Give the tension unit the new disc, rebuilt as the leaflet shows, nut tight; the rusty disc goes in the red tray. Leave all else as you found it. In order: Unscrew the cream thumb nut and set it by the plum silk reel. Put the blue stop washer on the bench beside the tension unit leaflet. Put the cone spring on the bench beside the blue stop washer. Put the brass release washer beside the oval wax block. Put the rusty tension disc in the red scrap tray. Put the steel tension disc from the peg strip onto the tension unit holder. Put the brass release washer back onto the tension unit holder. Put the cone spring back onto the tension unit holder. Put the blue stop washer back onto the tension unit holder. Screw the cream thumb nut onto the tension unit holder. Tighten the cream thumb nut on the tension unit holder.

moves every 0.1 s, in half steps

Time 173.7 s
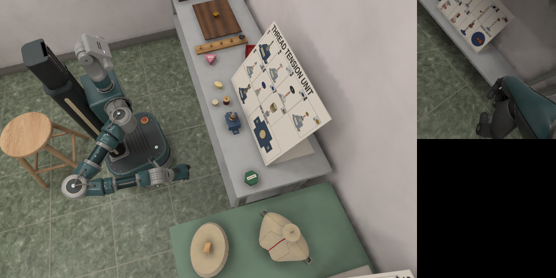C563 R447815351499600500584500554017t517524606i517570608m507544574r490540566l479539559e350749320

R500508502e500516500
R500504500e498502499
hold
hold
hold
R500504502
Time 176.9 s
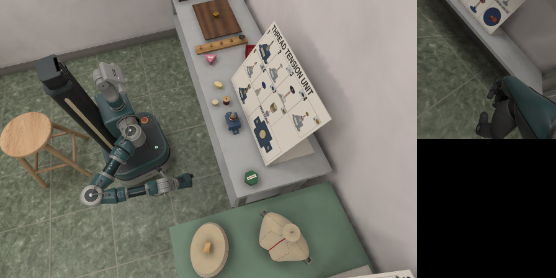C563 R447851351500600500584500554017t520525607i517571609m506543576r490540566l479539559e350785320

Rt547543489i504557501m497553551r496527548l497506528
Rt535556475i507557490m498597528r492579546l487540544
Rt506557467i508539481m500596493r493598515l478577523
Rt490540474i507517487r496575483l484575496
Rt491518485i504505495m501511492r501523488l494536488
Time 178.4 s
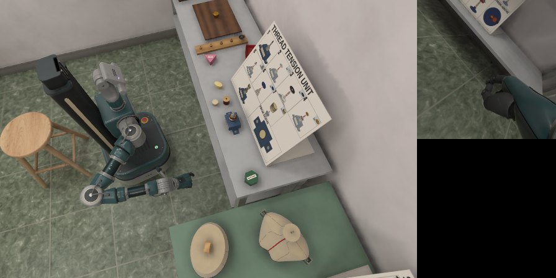C563 R447851351500600500584500553000t533580594i529610621m505540566r490537560l478537557e350785320

R501506498499502502500l500500498
R503512495498506507500t499499500r500500499l500500499
R504518493494508510500
R503524489493508512500
R505530486489510515500
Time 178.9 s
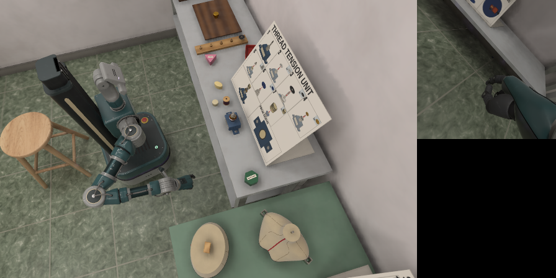C563 R447855349493600497587507549000t532578595i529610621m505540564r490538558l478537555e354783318

R508536484488514517500
R510540481486518518500
R513542478483520516500
R517544475479520515500e569486481
R520546474477522514500e580486482
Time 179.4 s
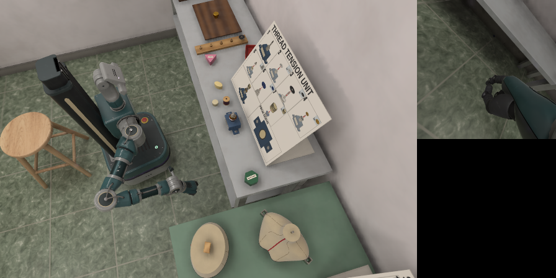C563 R449864344478597488590525535000t532578595i529610621m505540564r490538558l478537555e369780313

R524548473476522510500e585484485
R529548476474522504500e588492491
R532550480475522498500e592496496
R539550484476522494500e595498499
R543548490476520487500e596504505
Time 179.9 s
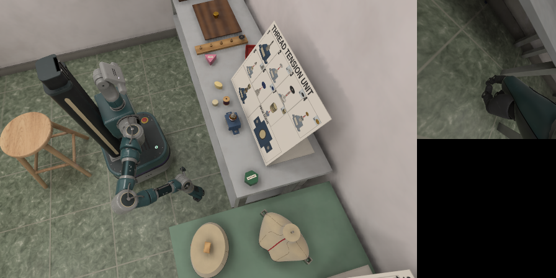C563 R457878336469591471594534507000t532578595i529610621m505540564r490538558l478537555e392778310

R547548497477516483500e595510510
R549546507482512478500e595512516
R549546517488508474500e592518521
R550546527493506471500e587524526
R548544538499502469500e581528529
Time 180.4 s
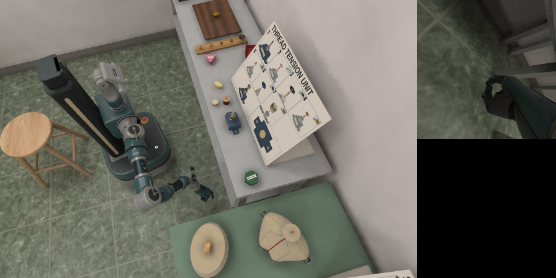C563 R471890338484591461599515493000t532578595i529610621m505540564r490538558l478537555e416782315

R545542549505498470500
R538540555509496471500
R532538562514494472500
R524536566517494475500
R517532568520492479500
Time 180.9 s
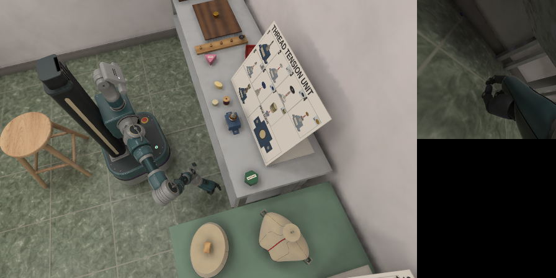C563 R482901353509595469599490497000t532578595i529610621m505540564r490538558l478537555e434791324

R512528567520490483500e546528536
R507524560521490485500
R503520555520492489500
R497518546517494492500
R499512537513494493500
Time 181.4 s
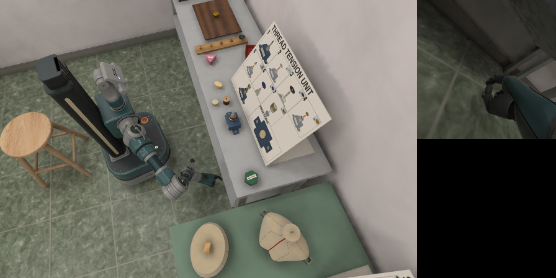C563 R484908369523597487597477502000t532578595i529610621m505540564r490538558l478537555e442797331

R498508527509496496500
R498504515506498499500e508504508
Re508498506
hold
hold
